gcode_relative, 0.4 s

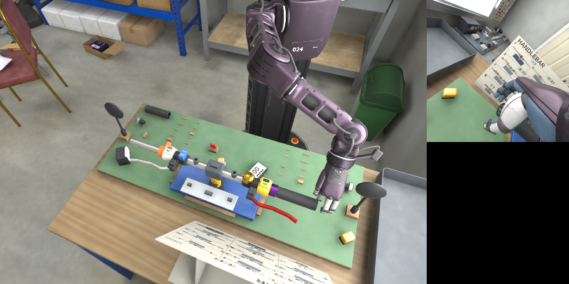R 654 -94 1014, 0 -1 -100, 86 -50 0, 45, tips 13 11 105, 20 68 106, 6 68 106, -8 33 55, -18 33 50. Base. Camera 936 -408 1725, -59 4 -80, 13 99 -5

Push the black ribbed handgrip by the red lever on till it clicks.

G91 G1 X-11.9 Y-9.8 Z0.1 A0.1 B-0.1 C0.0 S44.4
